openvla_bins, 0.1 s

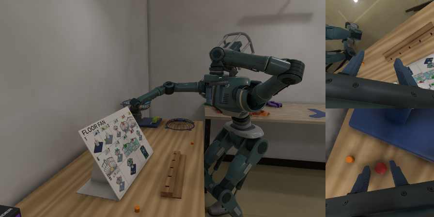R -233 130 1497, -18 79 58, 90 -10 42, 44. L 244 -38 917, 0 97 24, -87 11 -48, 68. Base. Camera 507, 0 -97 -23

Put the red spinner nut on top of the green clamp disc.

128 130 128 129 128 127 102 128 128 128 128 128 128 158 128 128 128
